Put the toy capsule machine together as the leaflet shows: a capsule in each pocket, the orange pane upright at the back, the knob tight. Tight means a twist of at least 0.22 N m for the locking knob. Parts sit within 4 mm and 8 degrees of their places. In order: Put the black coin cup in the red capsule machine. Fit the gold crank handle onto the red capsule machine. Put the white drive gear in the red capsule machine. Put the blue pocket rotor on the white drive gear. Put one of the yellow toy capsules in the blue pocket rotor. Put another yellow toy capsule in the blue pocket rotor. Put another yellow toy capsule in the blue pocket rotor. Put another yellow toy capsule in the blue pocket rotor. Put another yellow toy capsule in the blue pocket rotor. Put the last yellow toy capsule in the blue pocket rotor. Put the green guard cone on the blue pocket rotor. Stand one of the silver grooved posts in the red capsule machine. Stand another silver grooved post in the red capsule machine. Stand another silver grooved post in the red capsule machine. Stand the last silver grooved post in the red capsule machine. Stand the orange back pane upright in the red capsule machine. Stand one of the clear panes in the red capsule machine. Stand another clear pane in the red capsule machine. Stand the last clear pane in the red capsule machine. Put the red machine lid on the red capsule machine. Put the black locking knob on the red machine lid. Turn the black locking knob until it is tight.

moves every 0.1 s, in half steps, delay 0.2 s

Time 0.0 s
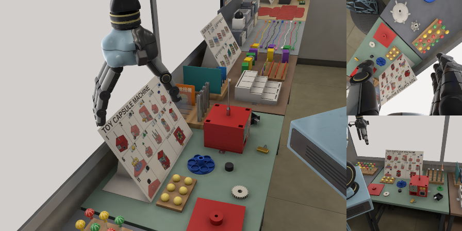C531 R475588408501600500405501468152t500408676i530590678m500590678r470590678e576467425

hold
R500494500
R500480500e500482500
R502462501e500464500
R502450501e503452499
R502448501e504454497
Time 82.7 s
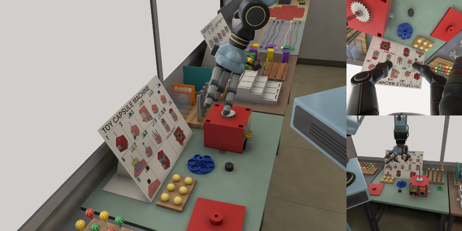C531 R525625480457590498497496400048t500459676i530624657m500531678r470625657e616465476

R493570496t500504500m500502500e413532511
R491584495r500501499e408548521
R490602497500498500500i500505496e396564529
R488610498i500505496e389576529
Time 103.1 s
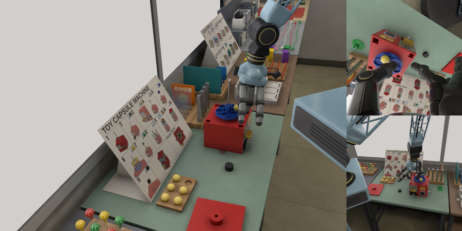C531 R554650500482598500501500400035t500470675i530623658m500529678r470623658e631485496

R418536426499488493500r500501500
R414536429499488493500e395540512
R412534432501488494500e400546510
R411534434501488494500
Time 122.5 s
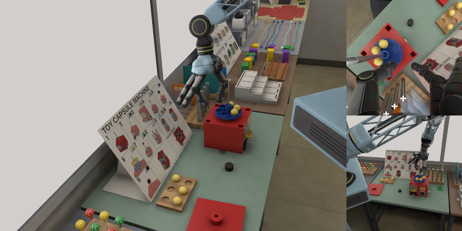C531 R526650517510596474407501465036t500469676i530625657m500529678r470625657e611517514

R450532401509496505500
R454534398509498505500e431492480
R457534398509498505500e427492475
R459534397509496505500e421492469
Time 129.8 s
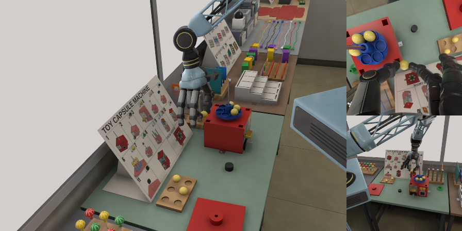C531 R520653507520596482434500425020t500477675i530596676m500520677r470595676e598519512

R570486571496486491500e538508510
R551504552497490494500
R532520532497494494500
R514532512
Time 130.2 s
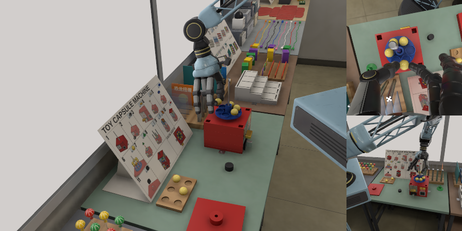C531 R535649522527594480442500419020t500477675i530596676m500520677r470595676e608519514

R502534505501498498500t500519492m500471487
R500522500t500507498m500490497
R501508498t500499500m500500501
Rm500501500
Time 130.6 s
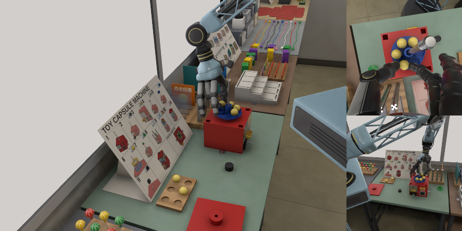C531 R538655525530593479443500418020t500477675i530596676m500520677r470595676e608523516

Rt500499500
Rm500500499
Rt500497499m500502499
Rt500495500i500509495m500505500r500510495
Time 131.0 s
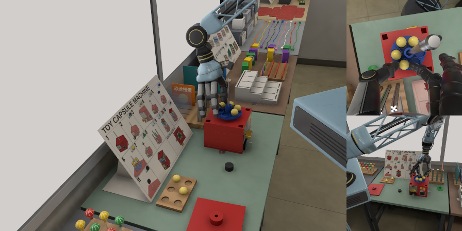C531 R538656525529593480443500418024t500475676i530596676m500523678r470595676e608523516

Rt500494500i500517490m500506500r500517491
R500500500t500496500i500517490m500504500r500517490
Ri500516489r500516489
Ri500513490r500514490
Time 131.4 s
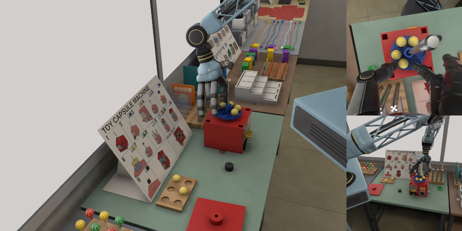C531 R538656525529593480443500418033t500471675i530607670m500527678r470607670e608523516

Ri500510492r500511492
Ri500507494m500500501r500507495
hold
R499496502i500502498r500501499
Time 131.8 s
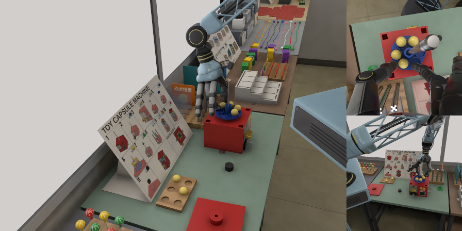C531 R538656525529593480443500418036t500469675i530622659m500528677r470623658e608523516

R493474505
R482454504502502501500
R464452475504506505500e495468488
R451470440507510508500e492468486
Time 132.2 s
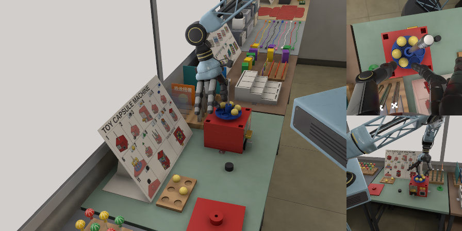C531 R537652526529593480443500418036t500469675i530624657m500528678r470624657e607522515

R445496414508512511500
R447516403508512511500
R449526400508510511500
R453532400508510511500e459488486
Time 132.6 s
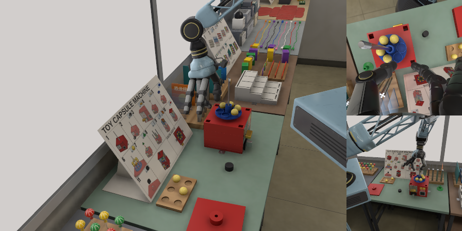C531 R527648513523596483437501422036t500469675i530625657m500528678r470624657e605516513

R456536399508510511500e454496488
R456538399506510510500e444498485
R456540399507510508500e436498480
R456542402508510509500e430498474
